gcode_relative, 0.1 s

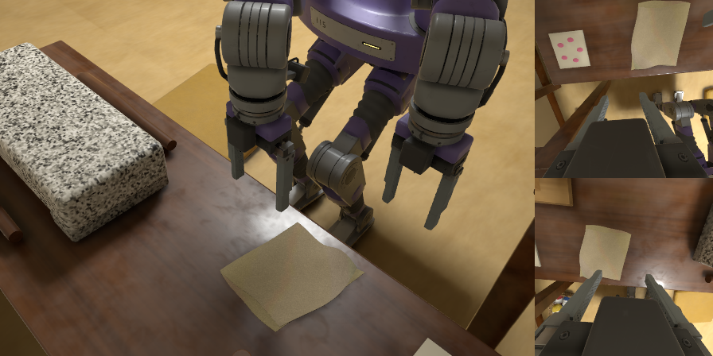R 487 217 152, 0 0 -100, 0 -100 0, 80. L 375 396 161, 0 0 -100, 0 -100 0, 57. Camera 823 565 657, -50 -49 -71, -70 71 0

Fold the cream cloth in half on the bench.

T1 G91 G1 X-3.9 Y2.0 Z-7.9 A1.8 B0.0 C0.0 S68.0
T2 G91 G1 X3.5 Y-4.3 Z-8.0 A0.0 B0.0 C0.0 S47.0
